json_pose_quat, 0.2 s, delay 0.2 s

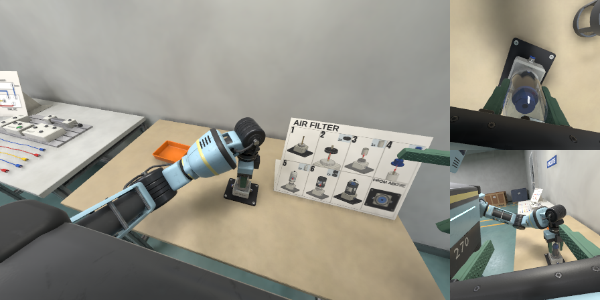R 342 -231 1226, 6 100 -7, 99 -5 9, 110. L 494 47 951, 0 0 -100, 99 12 0, 50. Base. Head 15 42. Camera 141 22 1409, 71 20 -67, 26 -96 0
{"right": {"position": [0.342, -0.231, 1.226], "rotation": [0.444, -0.508, -0.525, -0.519], "gripper": 0.110}, "left": {"position": [0.494, 0.047, 0.951], "rotation": [0.001, 0.663, 0.749, 0.001], "gripper": 0.050}, "base": [0.000, 0.000, 0.000], "head": [0.267, 0.736]}

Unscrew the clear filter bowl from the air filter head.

{"left": {"position": [0.493, 0.047, 0.951], "rotation": [0.001, 0.658, 0.753, 0.001], "gripper": 0.065}, "head": [0.265, 0.736]}
